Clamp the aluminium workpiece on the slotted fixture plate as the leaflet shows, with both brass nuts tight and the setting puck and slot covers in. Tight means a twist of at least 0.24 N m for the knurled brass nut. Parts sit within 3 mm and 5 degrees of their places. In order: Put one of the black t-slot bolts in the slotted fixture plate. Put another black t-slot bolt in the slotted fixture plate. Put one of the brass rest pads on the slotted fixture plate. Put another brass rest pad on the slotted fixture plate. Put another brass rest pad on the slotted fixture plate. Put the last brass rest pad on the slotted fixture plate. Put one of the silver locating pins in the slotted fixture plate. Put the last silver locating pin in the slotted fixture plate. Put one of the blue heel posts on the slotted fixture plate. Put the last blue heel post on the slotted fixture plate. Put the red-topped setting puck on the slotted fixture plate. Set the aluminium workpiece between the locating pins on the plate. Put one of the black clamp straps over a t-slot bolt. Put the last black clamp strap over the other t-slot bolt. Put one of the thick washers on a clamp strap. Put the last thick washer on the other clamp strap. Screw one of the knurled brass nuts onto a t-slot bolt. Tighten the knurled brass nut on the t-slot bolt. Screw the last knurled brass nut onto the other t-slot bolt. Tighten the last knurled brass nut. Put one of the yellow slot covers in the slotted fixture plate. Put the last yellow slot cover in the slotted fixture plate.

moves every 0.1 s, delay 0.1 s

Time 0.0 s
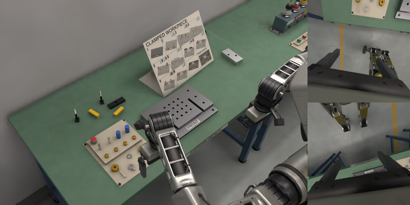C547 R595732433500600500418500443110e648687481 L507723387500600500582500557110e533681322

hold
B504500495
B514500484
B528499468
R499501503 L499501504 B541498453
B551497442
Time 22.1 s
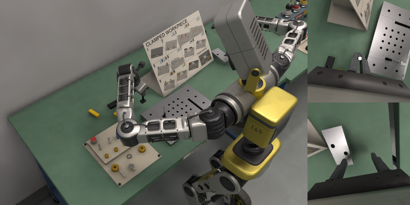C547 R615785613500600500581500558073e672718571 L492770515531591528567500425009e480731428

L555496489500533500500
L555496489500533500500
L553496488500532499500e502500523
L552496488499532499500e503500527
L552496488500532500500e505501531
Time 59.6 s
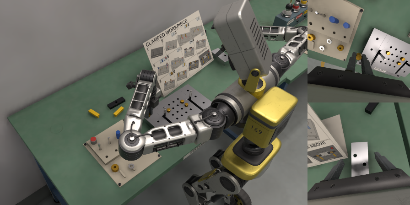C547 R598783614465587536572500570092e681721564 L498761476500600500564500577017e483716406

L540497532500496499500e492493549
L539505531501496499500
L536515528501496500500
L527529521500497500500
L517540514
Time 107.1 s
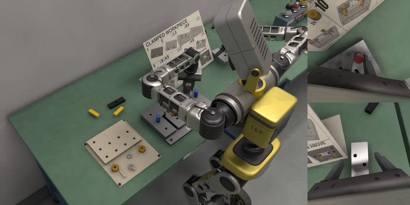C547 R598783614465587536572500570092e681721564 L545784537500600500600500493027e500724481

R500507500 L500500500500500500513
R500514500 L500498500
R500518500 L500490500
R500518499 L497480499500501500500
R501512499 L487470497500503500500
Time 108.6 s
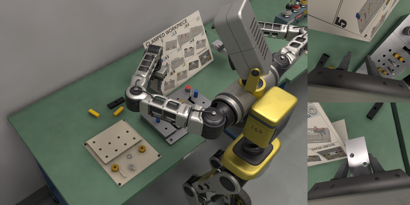C547 R597772611464587534569500572056e682720563 L499774529500600500589500454043e485719458

R472479460500483500500 L447507491500514500500
R469489455500482501500 L447507491500514501500
R469495453500482501500 L447509491500514501500e499501496
R470498453500481500500 L448512491500513501500e501502499
R469498454500481500500 L452515491500512501500e502504504
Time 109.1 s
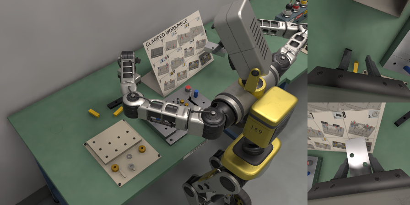C547 R582762590455587523545500589056e678718567 L470778524501600500574499432043e483721453

R469498453500481500500 L467520494500509500500e503508507
R470497453500481501500 L483521498501505501500
R471496454500481501500e469488516 L494515500501502501500
R471497454499482500500e463484516 L498506500
R470497454500482500500
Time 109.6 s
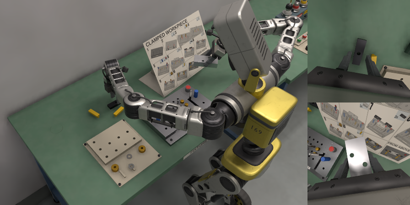C547 R566762564450587505510500600056e663713576 L454788521500600500564500423043e484725455

R471498454500481501500 L501501500
R471497453500481501500
R471497454500481500500e450488507
R471497454500481500500e446491502
R472497454500482501500e449493499 L500500500
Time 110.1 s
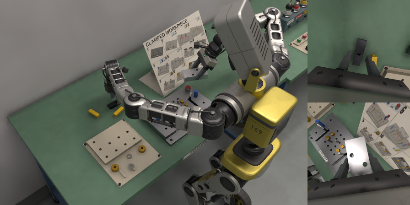C547 R549761538452587487474500596056e637706582 L454788521500600500564500423043e484725455

R472498454499482501500e448495494
R472500455499482500500e448499491
R473507457500482500500e449505488
R476516462500484501500e455508486
R485522476499490501500
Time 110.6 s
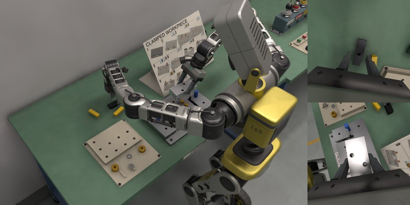C547 R533763510461587470439500579056e602706576 L454788521500600500564500423043e484725455

R493523491500496501500
R498515499500499501500
R500505501
R500500501
hold
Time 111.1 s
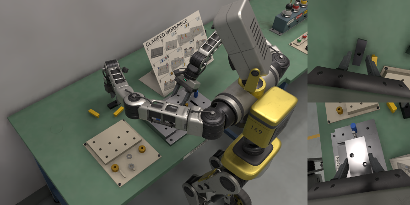C547 R530772506462587467434500575056e599711575 L454788521500600500564500423043e484725455

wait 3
R501500501
R502501502500499500500
R502503501
R500504501
R500504500
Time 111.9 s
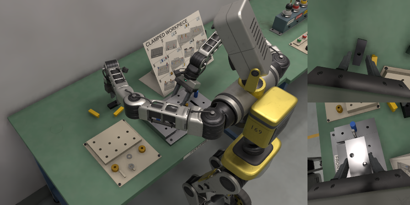C547 R530773506463587467434500575056e599711576 L454788521500600500564500423043e484725455

R500504500
R501504500
R501503500
R500503500
R500504500
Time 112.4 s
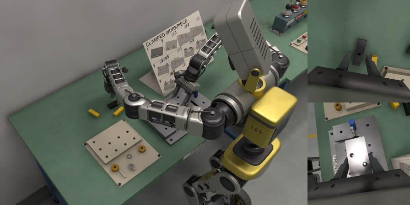C547 R530776506463587467434500575056e599713576 L454788521500600500564500423043e484725455

R500504500
R501504500
R501504500
R500504500
R500502500
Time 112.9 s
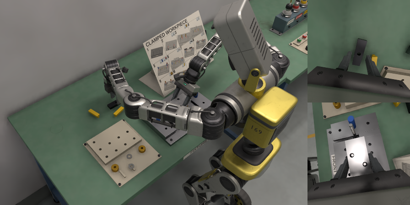C547 R530779506463587467434500575056e598715576 L454788521500600500564500423043e484725455

hold
hold
R500501500500500500513 L500504500
R500499500 L500509500500501500500
R501491500 L500513500
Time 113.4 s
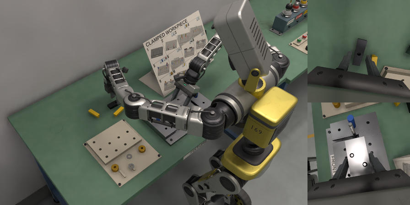C547 R530780506462587467434500575069e598715576 L454789521500600500564500423043e484725456

R501482501 L500513500500500500494
R501478501 L500508500
R502478504500502499500e506484501 L500503500500500500463
R507478516500507499500 L500501500
R514478529501511499497 L501499500
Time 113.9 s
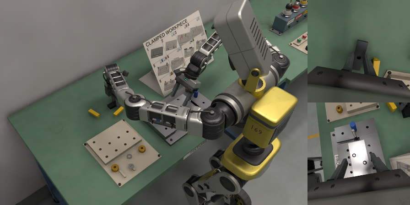C547 R530771507462587468434500576069e600710576 L454794521500600500563500423027e485728456

R519480538501515498500 L503492499
R521483542501517498500 L506483497
R523485545501518498500 L517474492
R523487546501519498500e545492504 L530470486
R523489546501519498500 L538472481
